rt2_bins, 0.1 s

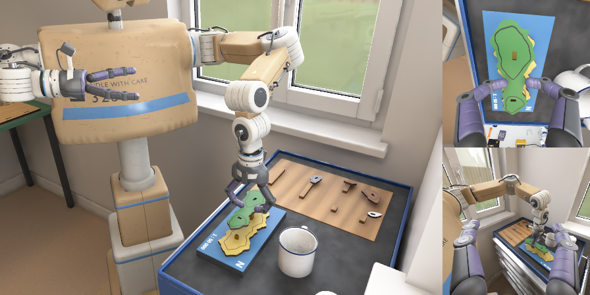R 280 -7 393, 12 99 -7, 99 -12 -8, 126, tips 0 -74 146, 0 74 147. L 432 228 73, 0 2 -100, 73 68 1, 27, tips 0 23 131, 0 -21 131. Base. Camera 1065 -91 649, -82 31 -49, 36 93 0

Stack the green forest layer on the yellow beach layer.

0 128 128 128 128 128 128 0 128 128 128 128 128 128 131 125 124 128 128 128 229 128 128 128 128 128 128 128 128 128
